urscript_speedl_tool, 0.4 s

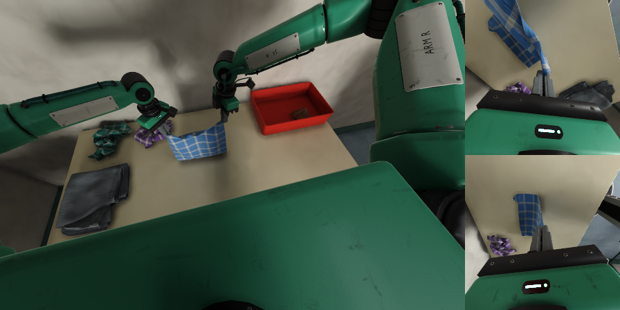R -33 485 445, -8 100 -5, 51 0 -86, 2. L -266 513 390, 5 100 -3, -51 0 -86, 2. Base. Head -14 60. Camera 800, 0 87 49, 100 0 0

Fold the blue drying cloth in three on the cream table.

speedl(in_tool([-0.013, 0.066, 0.070, 0.00, 0.00, 0.00]), a=5) # right
rq_move(255) # right
speedl(in_tool([0.043, 0.049, 0.070, 0.00, 0.00, 0.00]), a=5) # left
rq_move(245) # left
set_base([0.000, 0.000, 0.000])
set_head([0.00, 0.00])
